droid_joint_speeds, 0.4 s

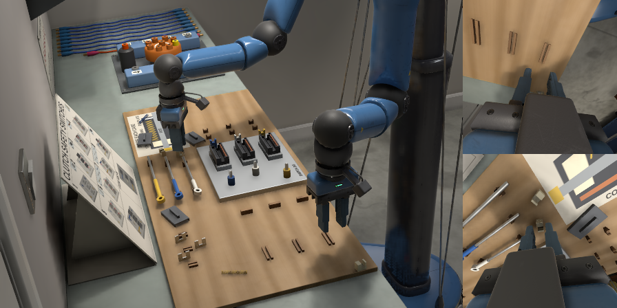R joints -17 25 72 0 -97 42, 565 -66 53, 0 0 -100, -42 -91 0, 22. L joints 43 -1 112 1 -111 -127, 332 449 79, 1 -1 -100, -99 -11 -1, 31. Torso joints 782. Base. Camera 754 1454 890, -19 -84 -50, -96 26 -8

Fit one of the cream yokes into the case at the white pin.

[0.00, 0.00, 0.00, 0.00, 0.00, 0.00, 0.77, 0.43, 0.26, -0.43, 0.00, 0.16, -0.39, 0.67, 0.000, 0.000, 0.000, 0.000]
